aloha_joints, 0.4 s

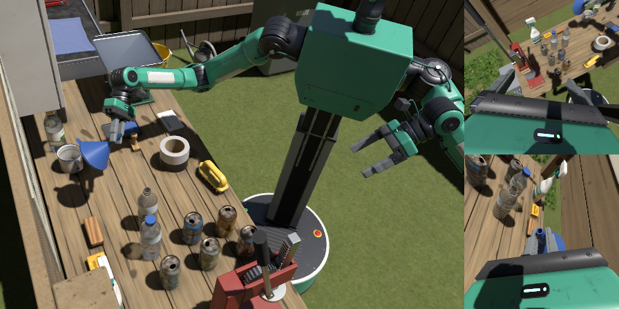R joints -13 40 46 100 79 -71 77, 484 -641 295, 81 24 -54, 59 -34 73, 16. L joints 70 38 -41 123 -98 83 -8, 527 68 563, 35 -65 -67, -93 -21 -29, 110. Torso joints 885. Camera 1306 -132 1259, -68 -11 -72, -29 95 14
[1.226, 0.656, -0.716, 2.139, -1.709, 1.446, -0.140, 1.00, -0.230, 0.690, 0.795, 1.750, 1.385, -1.237, 1.345, 0.15, 0.885]

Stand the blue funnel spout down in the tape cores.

[1.225, 0.654, -0.718, 2.138, -1.709, 1.445, -0.143, 1.00, -0.300, 0.672, 0.840, 1.868, 1.442, -1.270, 1.091, 0.09, 0.885]
